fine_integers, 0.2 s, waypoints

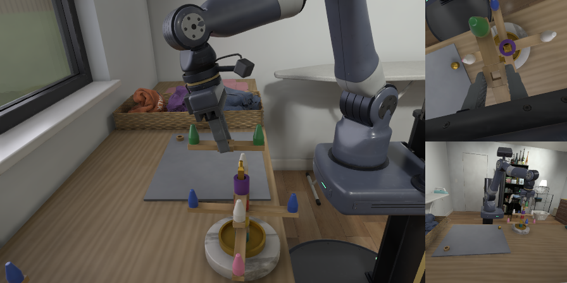R 442 252 265, -26 2 -97, 8 100 0, 31. Camera 422 775 524, 8 -89 -44, -100 -6 -5
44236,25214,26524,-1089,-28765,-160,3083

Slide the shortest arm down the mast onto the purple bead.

43715,25701,26447,-999,-28812,-125,1973
